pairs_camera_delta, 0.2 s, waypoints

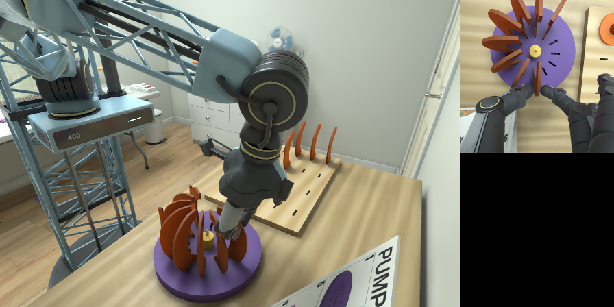R 17 134 501, -14 77 62, 57 -45 69, 11, tips 0 -18 175, 30 109 169, 0 16 177, -30 108 170. Camera 475, -1 -89 -46

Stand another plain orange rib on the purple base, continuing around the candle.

position x=+2 y=-6 z=-5 grip=+1 thumb thumb_x=+0 thumb_y=-1 thumb_z=+0 index index_x=+0 index_y=+13 index_z=-10 middle middle_x=+0 middle_y=+0 middle_z=+0 ring ring_x=+0 ring_y=+13 ring_z=-10
